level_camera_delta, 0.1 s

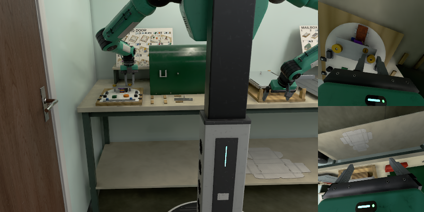R 589 438 1389, -1 81 59, -100 0 -2, 110. L -198 459 1813, 0 100 0, 99 0 17, 33. Base. Camera 532, 0 32 95, 100 1 0

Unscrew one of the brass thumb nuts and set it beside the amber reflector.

R500500500 L500499500500505500500 B500500500
